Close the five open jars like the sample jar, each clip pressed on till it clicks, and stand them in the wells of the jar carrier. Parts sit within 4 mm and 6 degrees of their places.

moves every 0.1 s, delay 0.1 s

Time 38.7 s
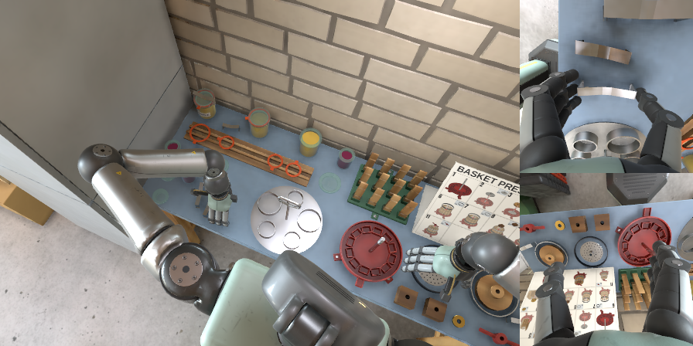C567 R618758293500600500408500540126t500425645i523574647m500574647r477574647e658672233 L472818356500600500520500598083t500552645i523452647m500451646r477453646e409709343

Lt500488500i500508500m500510500r500508500
L500495499m500511500r500507500
L500488499t500489500i500506500m500513500r500506500
L502479504500498500500t500491500m500512500
L505472512500495500500t500494500i500501500m500511500r500501500
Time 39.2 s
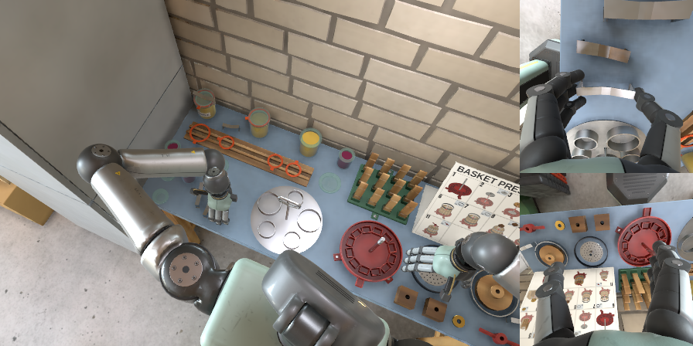C567 R618758293500600500408500540126t500425645i523574647m500574647r477574647e658672233 L472815356500600500520500598080t500549645i523460647m500451646r477461646e409708343

L510471523500491500500t500496500i500499500m500510500r500499500
L514475536500486500500t500497500i500498500m500509500r500498500
L517480544500482500500t500498500i500497500r500497500
L518485543500481500500t500498500m500508500e526490519
L517488541500481501500t500498500i500498500
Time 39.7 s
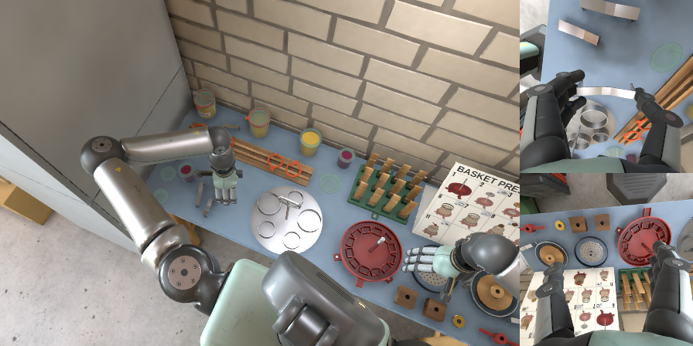C567 R618758293500600500408500540126t500425645i523574647m500574647r477574647e658672233 L477802371501600500499500600081t500550645i523460647m500451646r477461646e413704347

L516489539500481500500t500498500
L515490537501481500500r500499500
L515491536501481500500i500499500e529494515
L515491537500481500500m500506500e532489515
L515490537501482500500r500499500e534490514
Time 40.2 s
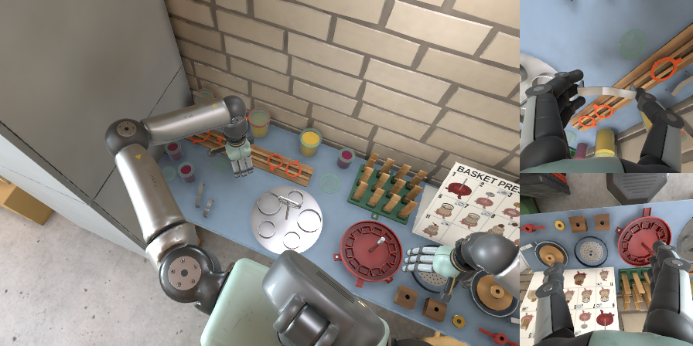C567 R618757293500600500408500540126t500425645i523574647m500574647r477574647e658673233 L486797393500600500464500593081t500552645i523458647m500452646r477459646e427700356

L515490539501481500500t500498500e535493513
L515490539501481500500e535499512
L516489541501481500500e541502512
L517489543501481501500i500499500e552502512
L517490543501483501500e558498509
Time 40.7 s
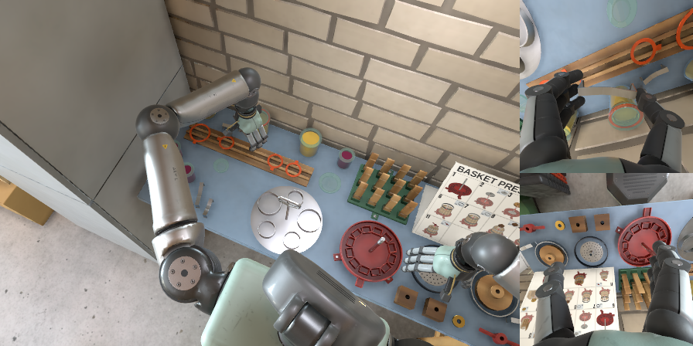C567 R618758293500600500408500540126t500425645i523574647m500574647r477574647e658673233 L493792415500600500433500575082t500552644i523458647m500453646r477459646e446697364

L516490540501486500500e562500505
L513490533501490500500e558509502
L508492523501493500500e549512499
L504496513e536510498
L501497505e519506498
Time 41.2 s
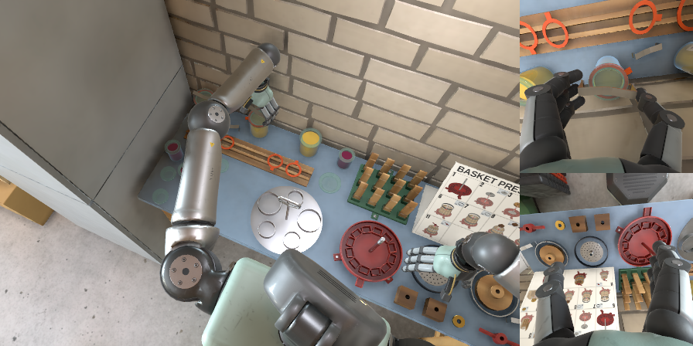C567 R618758293500600500408500540126t500425645i523574647m500574647r477574647e658673233 L501787435500600499418500557082t500552644i523457646m500453646r477459646e475699367

L499499499501500500500e506505499
hold
hold
hold
L499499498
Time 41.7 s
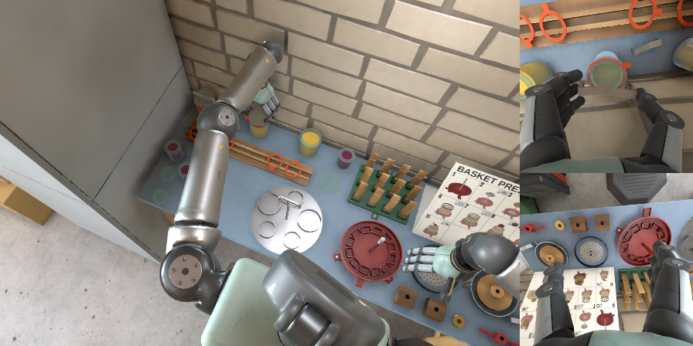C567 R618758293500600500408500540126t500425645i523574647m500574647r477574647e658673233 L501787436500600500417500556082t500552644i523457646m500453646r477459646e478700366

hold
L498498496
hold
L498499497
hold
hold
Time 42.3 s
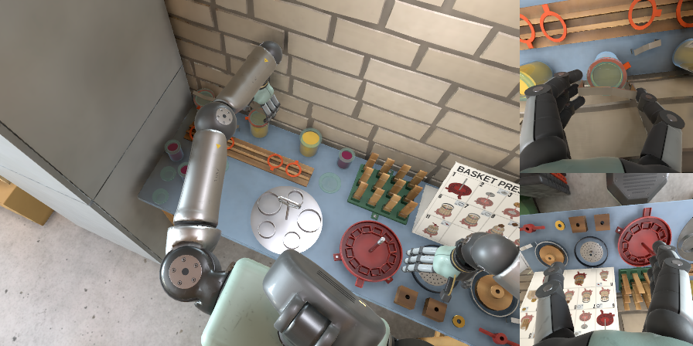C567 R618758293500600500408500540126t500425645i523574647m500574647r477574647e658673233 L501787436500600500417500556082t500552644i523457646m500453646r477459646e477700367

L500506498
L501513498
L500517498
L499517498
L499514498
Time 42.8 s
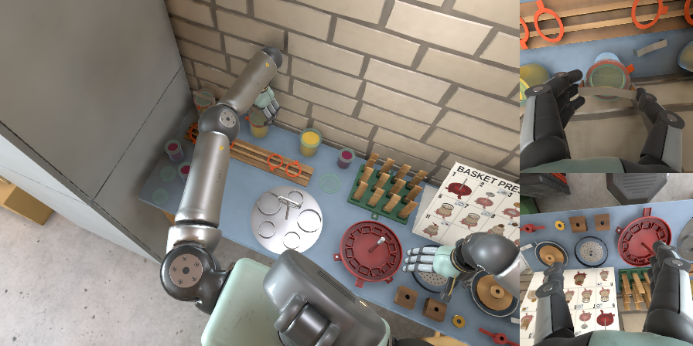C567 R618758293500600500408500540126t500425645i523574647m500574647r477574647e658673233 L502792436500600500417500556082t500552644i523457646m500453646r477459646e478703367

L499508498
L499504497
hold
hold
Lm500504500
Lt500499500m500501500
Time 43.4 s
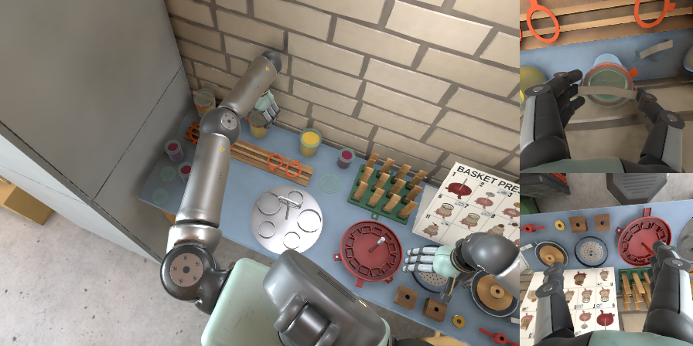C567 R618758293500600500408500540126t500425645i523574647m500574647r477574647e658673233 L502796436500600500417500556082t500553644i523457646m500453646r477459646e479706367

Lt500501500m500499500
Li500499500r500499500
Lt500501500i500498500m500499500r500498500
Lt500501500m500499500
Lt500504500i500496500m500497500r500496500
Lt500506500i500491500m500494500r500491500
Lt500505500i500490500m500494500r500489500
Lt500502500r500491500
Lt500499500
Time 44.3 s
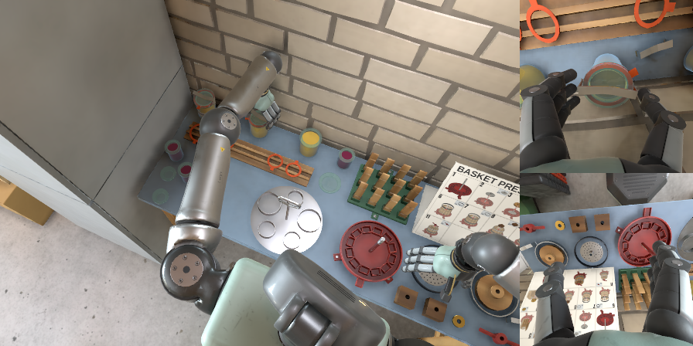C567 R618758293500600500408500540126t500425645i523574647m500574647r477574647e658673233 L502796436500600500417500556094t500558644i523448647m500446646r477449647e479706367

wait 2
Lt500499500
L499498498
L499495498
L499491498
L498488497
L498488497
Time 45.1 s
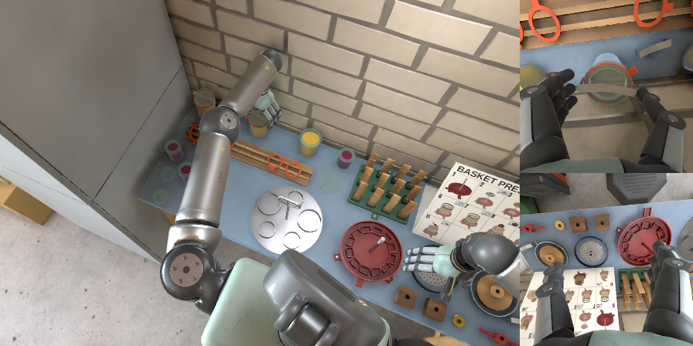C567 R618758293500600500408500540126t500425645i523574647m500574647r477574647e658673233 L502795436500600500417500556093t500556644i523446647m500445646r477446646e479705367

L498490497500499500500
L499494497
L499497498
hold
hold
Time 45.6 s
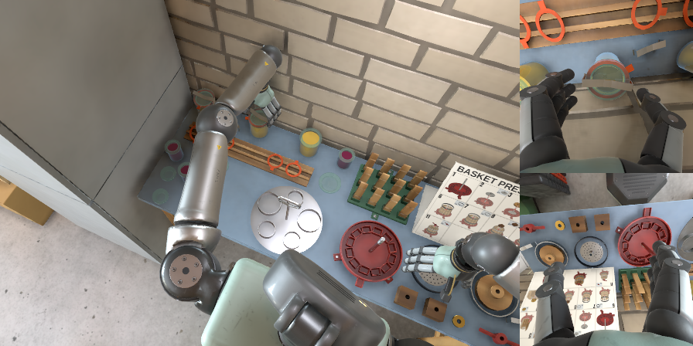C567 R618758293500600500408500540126t500425645i523574647m500574647r477574647e658673233 L502790436500600500417500556093t500556644i523446647m500445646r477446646e477702367

hold
Lt500498500i500502500m500503500r500502500
Lt500494500i500505500m500506500r500506500
Lt500491500i500509500m500509500r500509500
Lt500489500i500511500m500511500r500511500
Li500512500m500512500r500511500
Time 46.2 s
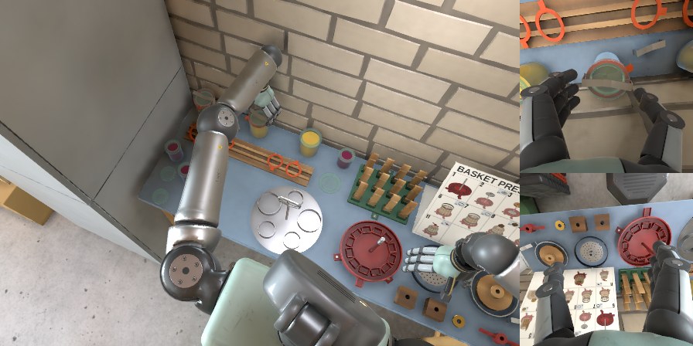C567 R618758293500600500408500540126t500425645i523574647m500574647r477574647e658673233 L502790436500600500417500556081t500551644i523452647m500452646r477452646e478702367

Lt500493500i500511500m500511500r500510500
Lt500494500i500505500m500505500r500505500
Lt500494500i500504500m500504500r500504500
Lt500499500i500504500m500504500r500504500
Lt500487499i500510499m500510499r500510499
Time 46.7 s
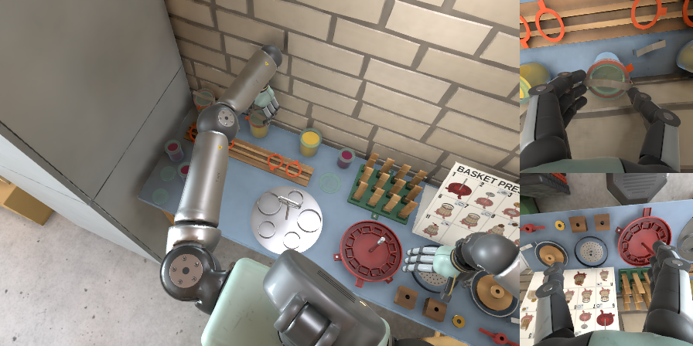C567 R618758293500600500408500540126t500425645i523574647m500574647r477574647e658673233 L502790436500600500417500556061t500541644i523463647m500463646r477463646e478702367

Lt500498500i500501500m500501500r500501500
Lt500493500i500502500m500502500r500502500
L498500497t500501501i500496501m500496501r500496501
L498504497500502500500i500497500
L498509497500503500500
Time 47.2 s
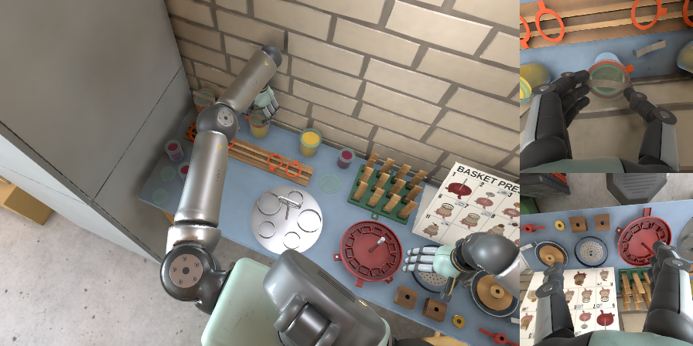C567 R618758293500600500408500540126t500425645i523574647m500574647r477574647e658673233 L501791436500600500417500556052t500536645i523466647m500466646r477466647e477702367

L499511498t500501500m500498500
L499512498t500501500
L499514498
L498516498m500498501
hold
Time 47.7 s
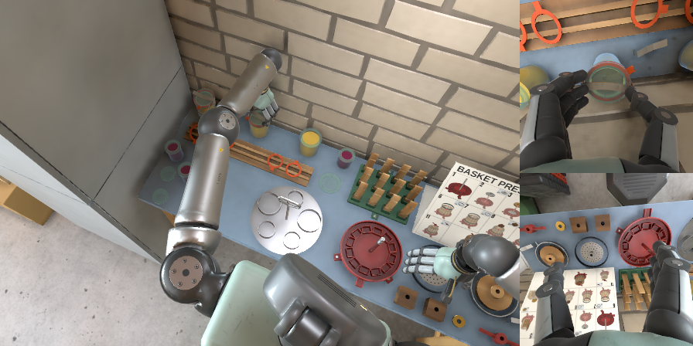C567 R618758292500600500408500540126t500425645i523574647m500574647r477574647e658673233 L501793436500600501418499558054t500538644i523464646m500466645r477465647e478704367

Lm500497502
hold
Lm500496503
L498514498t500502501i500498500m500494503r500498500
L498508499t500507501i500495500m500489503r500494500
L498502499t500512501i500491500m500484502r500491499
L498498499t500517500i500489500m500478501r500489499
L498495498t500522500i500488500m500472500r500488500
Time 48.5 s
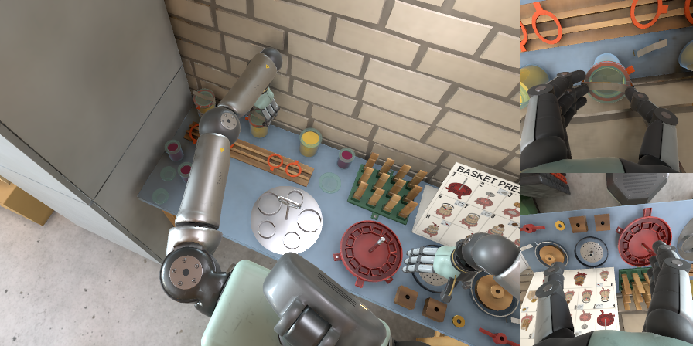C567 R618758293500600500408500540126t500425645i523574647m500574647r477574647e658673233 L501792436500600500418499558056t500539645i523460646m500465646r477460647e479704367

L499494497t500517499i500488500m500472497r500488500
Lt500508500i500491500m500486498r500491500
L499497497t500502500m500501500
L499499498t500499500m500509501
L499501498
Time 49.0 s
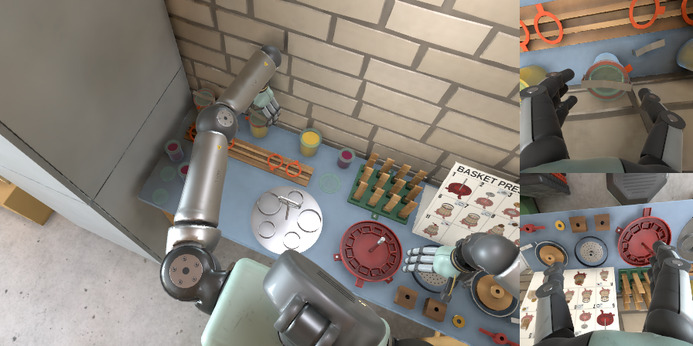C567 R618757293500600500408500540126t500425645i523574647m500574647r477574647e658673233 L501791436500600500418500558106t500559645i523445647m500435646r477445647e477702367

L499503498r500499500
L499504498m500502500
L499506498
L499508498
L499510498
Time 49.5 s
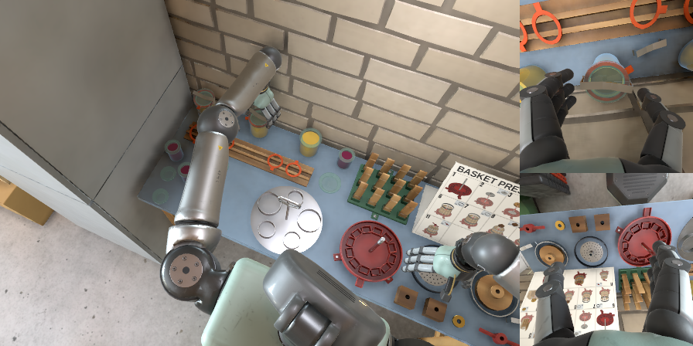C567 R618758293500600500408500540126t500425645i523574647m500574647r477574647e658673233 L501793436500600500418500558097t500558645i523445647m500443647r477444647e478704367

L499511497
L499511497
L499508498
L499506498
hold
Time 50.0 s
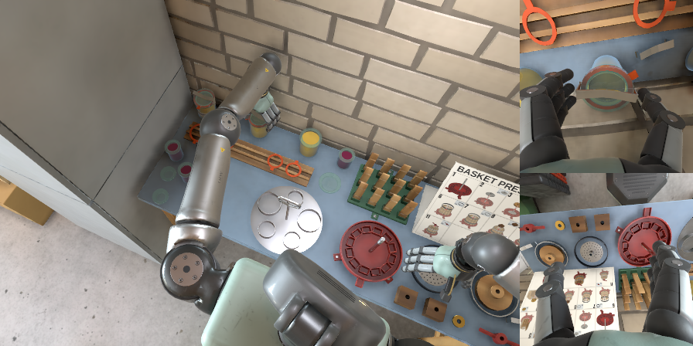C567 R618758293500600500408500540126t500425645i523574647m500574647r477574647e658673233 L501798436500600500418500558097t500558645i523445647m500444647r477444647e479707367

hold
hold
Lt500496500i500503500m500504500r500504500
Lt500493500i500507500m500507500r500507500
Lt500490500i500510500m500510500r500510500
Lt500490500i500512500m500511500r500511500
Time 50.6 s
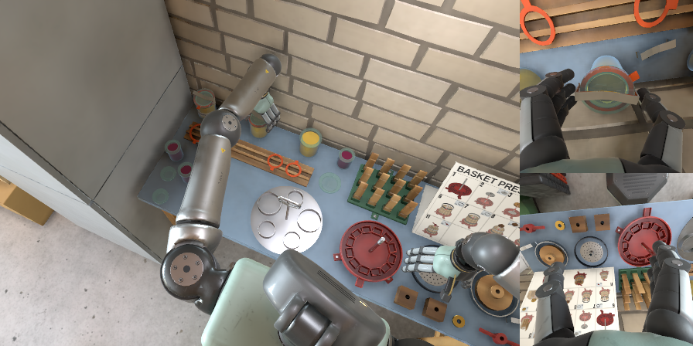C567 R618758293500600500408500540126t500425645i523574647m500574647r477574647e658673233 L501799436500600500418500558091t500555645i523447647m500447646r477447647e479708367

Lt500492500i500512500m500512500r500512500
Lt500502500i500499500m500501500r500499500
Lt500497501i500499500m500504500r500499500
Lt500491501i500499500m500506500r500501500
Lt500488500i500503500
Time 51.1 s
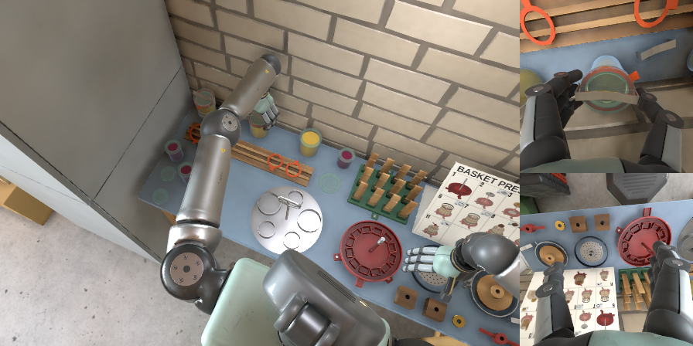C567 R618758293500600500408500540126t500425645i523574647m500574647r477574647e658673233 L501799436500600500418500558083t500552645i523456647m500452646r477456647e479708367

Lt500484499i500508500m500512500r500508500
Lm500513500r500507500
Li500507499m500515499
L500498497
L499496498i500505499
L499492498i500504500m500514500
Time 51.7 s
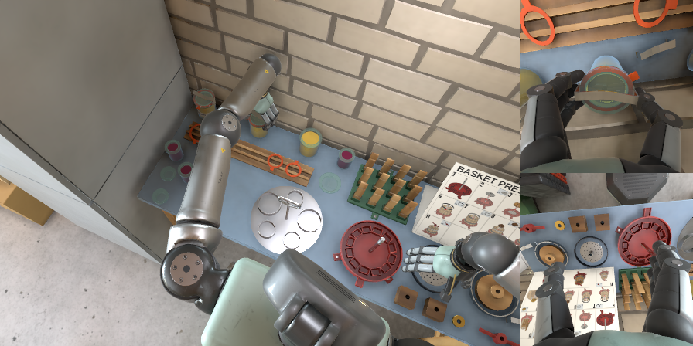C567 R618758293500600500408500540126t500425645i523574647m500574647r477574647e658673233 L501799436500600500418500558080t500550645i523460646m500452646r477460647e479708367

L499487498
L499484497
L499483497
L499487497
hold
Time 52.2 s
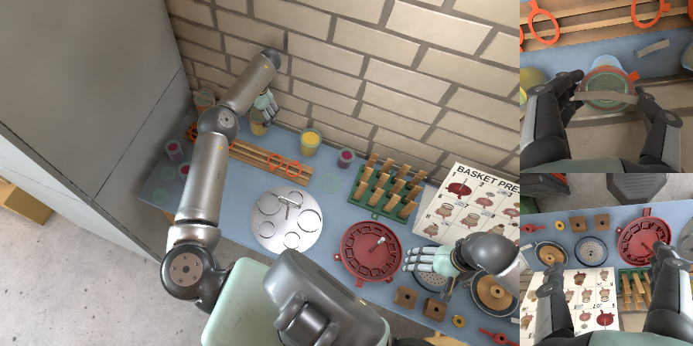C567 R618758293500600500408500540126t500425645i523574647m500574647r477574647e658673233 L501795436500600500418500558080t500550645i523460647m500452647r477460647e478705367

L499497497
L499497498
hold
hold
L499490497
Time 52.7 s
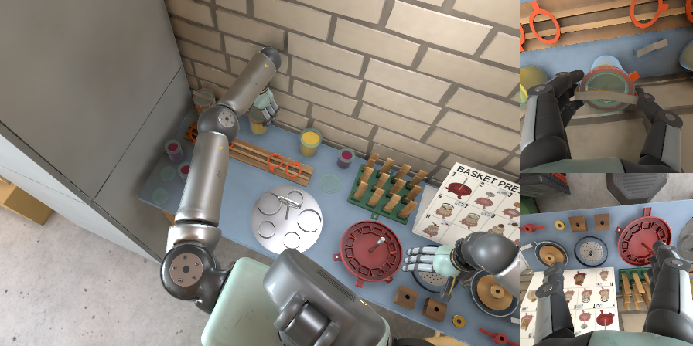C567 R618758293500600500408500540126t500425645i523574647m500574647r477574647e658673233 L501794436500600500418500558080t500550645i523460647m500452647r477460647e478704367

L499484495
L500482485500498500500
L501484472499495500500
L502488461500490500500e457484499
L503492453500487500500e460485497
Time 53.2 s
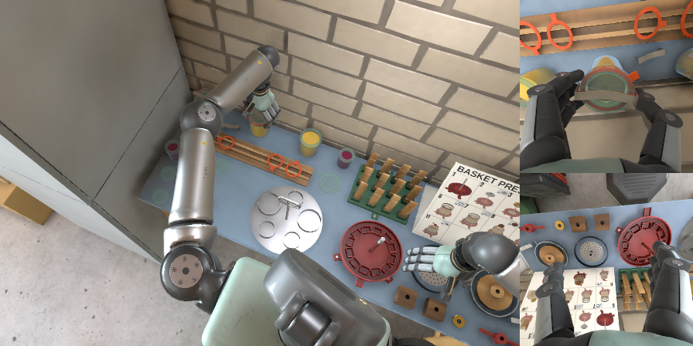C567 R618758293500600500408500540126t500425645i523574647m500574647r477574647e658673233 L502787429500600500415500553080t500550645i523460647m500452647r477460647e468699367

L504496451500485499500e467485495
L505498451499483499500e474490495
L504500454499482500500e481495496
L504500457499482500500e485494496
L504499457500483500500e487494496
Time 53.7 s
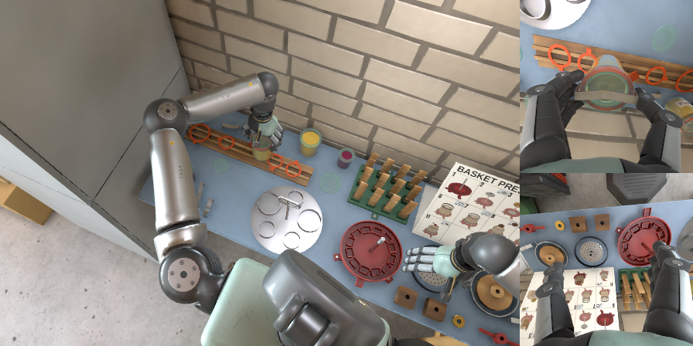C567 R618758293500600500408500540126t500425645i523574647m500574647r477574647e658673233 L504787406500600500404499529080t500550645i523460647m500452647r477460647e449692364

L504499457500483500500e488500497
L504499457499482500500e491502498
L503500456499482500500e496496498
L504499454500483500500e497493498
L504499453500484500500e499497499
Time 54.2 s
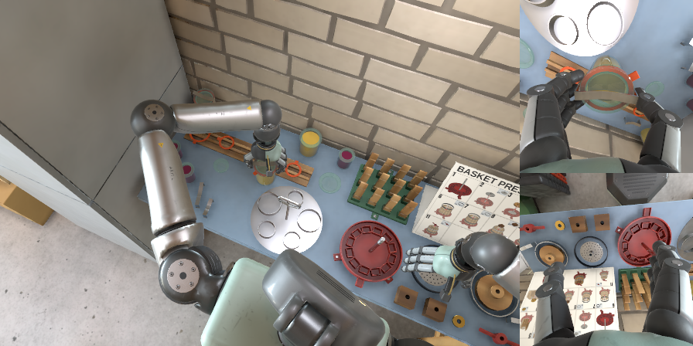C567 R618758293500600500408500540126t500425645i523574647m500574647r477574647e658673233 L508789381500600501400500492080t500550645i523460647m500452647r477460647e443691362

L504500457499487500500e500503501
L503499464499490499500e502501500
L502499472499493500500
L501498481500496500500
L501497490
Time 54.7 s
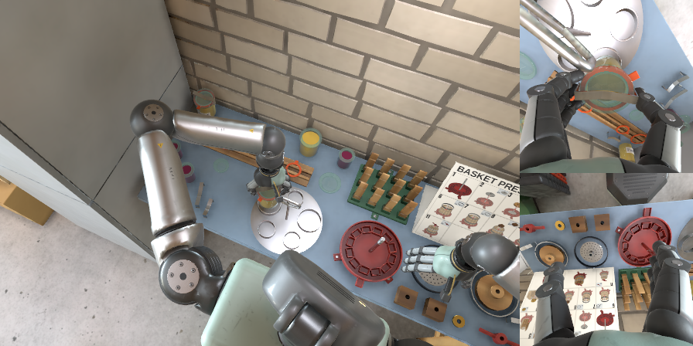C567 R618758293500600500408500540126t500425645i523574647m500574647r477574647e658673233 L510790362500600500404500473080t500550645i523460647m500452647r477460647e443690361

hold
hold
hold
hold
hold
L500498500
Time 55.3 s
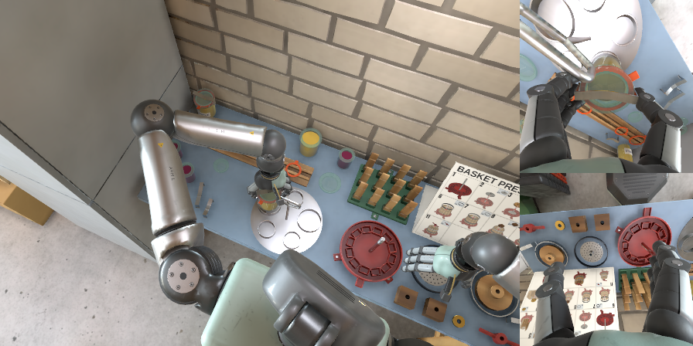C567 R618758293500600500408500540126t500425645i523574647m500574647r477574647e658673233 L510790361500600500404500472080t500550645i523460647m500452647r477460647e443690362

hold
hold
hold
L501502499
L503506500
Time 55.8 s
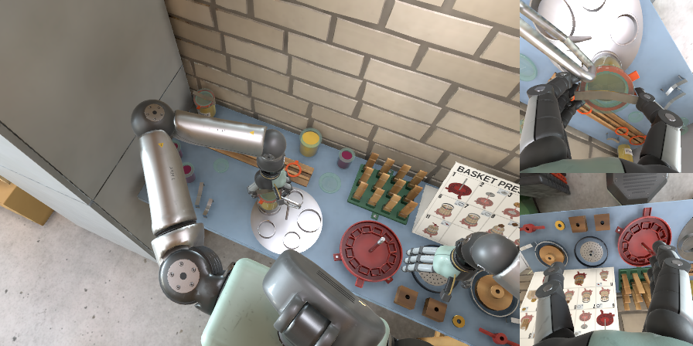C567 R618758293500600500408500540126t500425645i523574647m500574647r477574647e658673233 L511790361500600500404500472080t500550645i523460647m500452647r477460647e443690362

L502509500
L500510499
L499511499
L499509499
L499506499
